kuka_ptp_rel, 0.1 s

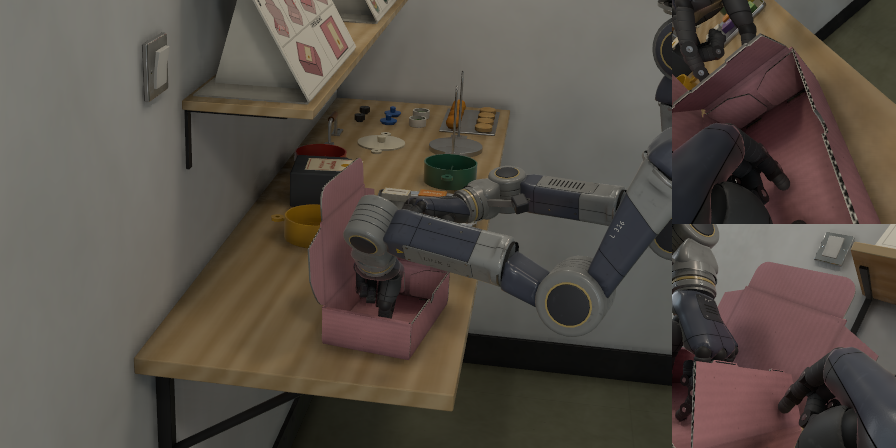R joints 28 1 -11 87 80 -60 -73, 502 -131 77, 42 56 -72, 67 35 66, 20, tips 15 23 124, 14 71 126, 6 44 74, -10 40 66, -21 39 59. L joints -5 34 -10 61 42 -84 -77, 509 12 17, 2 -2 -100, -2 100 -2, 17, tips 15 -25 124, 15 -70 125, 7 -43 74, -10 -40 66, -22 -39 60. Torso joints 599. Base. Camera 268 1590 799, 19 -91 -36, -98 -21 2

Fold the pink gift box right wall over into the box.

R: PTP_REL {A1 -0.10, A2 2.30, A3 -0.24, A4 -1.23, A5 -1.14, A6 -3.34, A7 -1.45}
R: GRIP(20.2)
L: GRIP(27.5)
